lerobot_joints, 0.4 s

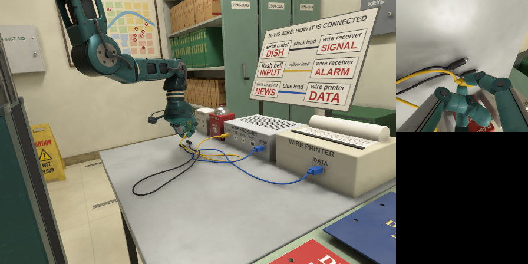R joints -24 1 86 -6 -98 -26, 381 156 46, 30 36 -88, 56 68 47, 19, tips 0 29 103, 12 7 151, -9 5 150. Torso joints 838. Base. Camera 40 -635 298, 43 86 -27, 88 -47 -8
{"j1.pos": -24.2, "j2.pos": 0.5, "j3.pos": 86.4, "j4.pos": -5.5, "j5.pos": -97.7, "j6.pos": -26.4, "grip.pos": 13, "thumb_x.pos": 0.0, "thumb_y.pos": 29.0, "thumb_z.pos": 103.5, "index_x.pos": 12.0, "index_y.pos": 6.9, "index_z.pos": 150.7, "middle_x.pos": -9.5, "middle_y.pos": 5.5, "middle_z.pos": 150.1, "t1.pos": 838.3, "forward.pos": 0.0, "left.pos": 0.0, "turn_left.pos": 0.0}

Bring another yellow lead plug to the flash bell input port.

{"j1.pos": -27.0, "j2.pos": 7.1, "j3.pos": 77.6, "j4.pos": 0.5, "j5.pos": -96.7, "j6.pos": 3.4, "grip.pos": 3, "thumb_x.pos": 0.0, "thumb_y.pos": 29.0, "thumb_z.pos": 103.4, "index_x.pos": -0.1, "index_y.pos": -1.1, "index_z.pos": 143.6, "middle_x.pos": 2.6, "middle_y.pos": -1.6, "middle_z.pos": 142.4, "t1.pos": 838.3, "forward.pos": -0.1, "left.pos": 0.0, "turn_left.pos": 0.0}
